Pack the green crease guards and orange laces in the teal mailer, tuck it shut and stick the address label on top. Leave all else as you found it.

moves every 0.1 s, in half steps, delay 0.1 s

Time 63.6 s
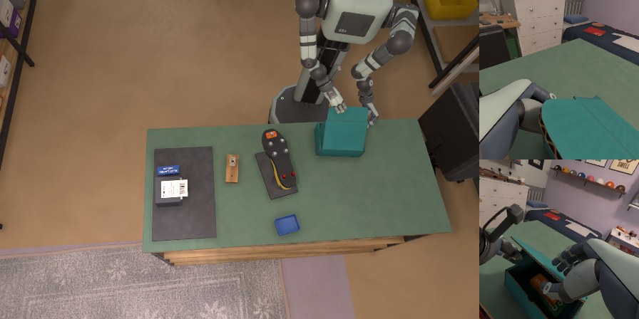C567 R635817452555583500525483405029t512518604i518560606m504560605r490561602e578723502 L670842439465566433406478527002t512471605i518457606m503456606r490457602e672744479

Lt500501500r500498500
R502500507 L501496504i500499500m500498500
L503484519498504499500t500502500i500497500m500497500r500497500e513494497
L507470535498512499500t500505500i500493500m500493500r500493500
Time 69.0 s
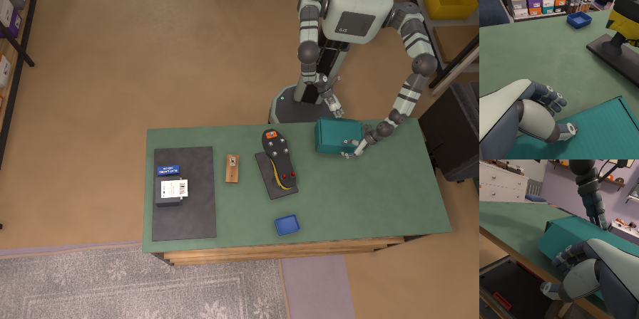C567 R650861470557582490521474406029t512518604i518560606m503560605r490559601e587774483 L644849414430561538508453588030t513482604i518440606m503440605r490439602e704762468

R495492495448500486500r498503501e457634528 L499486498513500499500
R494482490447502488500e430622546 L498488499516500500500
R494472484455502490500e430586546 L498492499520500501500
R494464478467502493500e448542532 L499496498523500500500r500503500
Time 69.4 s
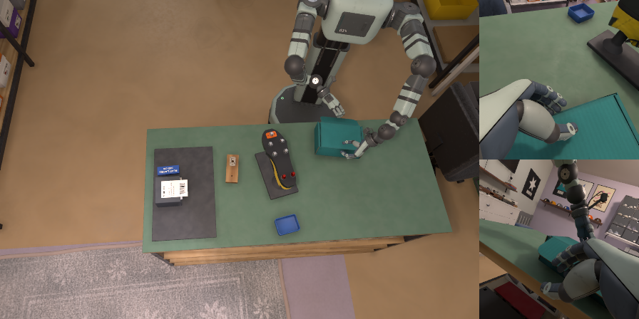C567 R649858468562569463517442421029t512518604i518560606m503560605r489557601e576798491 L643847412430556545508444582030t512482604i518440606m503439606r490435603e703765468

R495460472481500495500e463504513 L498500499521502499500r500506499
R497460466490500497500r499509502e466480503 L499500504516502500500r500508499
R498464460498500499500r499511502e469470500 L500502508510500501500m500502499r500509499
R499472456r499513503e473468499 L497500510m500503499r500510499
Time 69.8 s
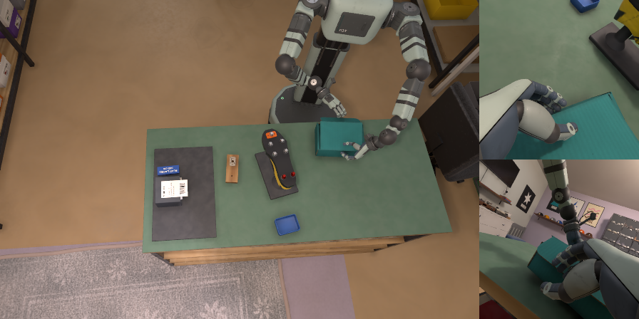C567 R649851462563565457516435425029t512518604i518560606m503560605r489556601e569797493 L644846411431551551508435576030t512482604i518440606m503439606r490434603e701770467

R497482456r499512502e483470495 Lr499511498
R497490458500500500500r500510502 Lm500501500r499510498
R498492468 Lm500499500r500509498
Lr500512498
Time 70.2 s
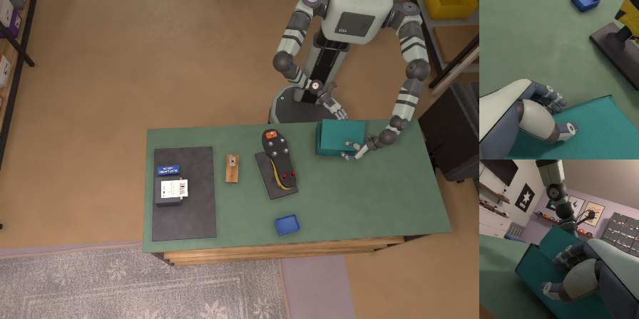C567 R648849454563565458516436425029t512518604i518560606m503560605r491560602e567793492 L644846411431551550507435576030t512482604i518440606m503439605r489434603e702770467

Lr501514497
Rr498509501 Lm500501500r501516497
Lr501517496
R500494508502500499500r497510501 Lm500502500r501518496
R500492525506500500500 L496500514r501519495
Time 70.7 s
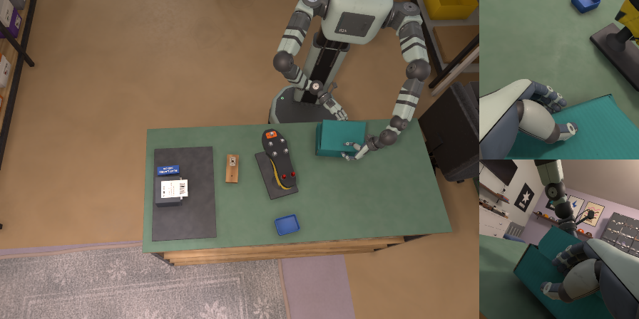C567 R648849454563565457516436425029t512518604i518560606m503560605r491560602e567793492 L644846411431551550507436576030t512482604i518440606m503439605r489434603e702770467

R500492537508498502500r497509500 Lm500501500r501518495
R499492541506498502500
R499492543506500502500r498504500e483506510 Lm500499500r500507498
R498490545508500502500r499501500e475514518 Lr500504498
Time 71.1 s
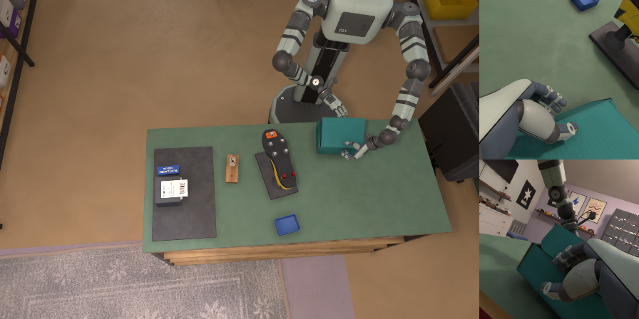C567 R649848462562568461517440422029t512518604i518560606m503560605r488567602e565794494 L644847412431551551508435575029t512482604i518440606m503440605r490451599e702769467

R500492546508498502500r500499500e479514517 Lr499492503
R501494544506498500500r501497500e483516516 Lr499488504
R500496531504500501500r501495500e488514513 Lr499486504
Rr501494500 Lr500489503
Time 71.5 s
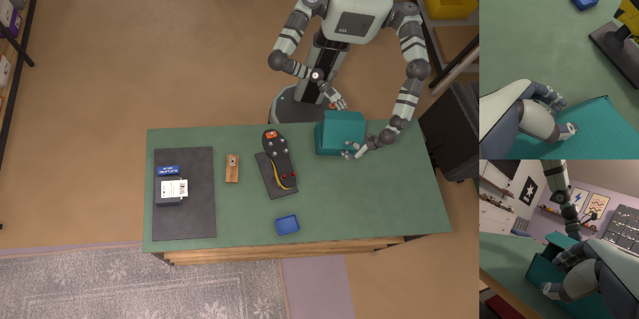C567 R649847471562570465518444419029t512518604i518560606m503560605r488566603e561798497 L643846412431551551508435575029t512481604i518440606m503440605r490448600e702769467

R501498502500500500500 Lr500489503
Lr499489503
Lr499495501
Lr500502499
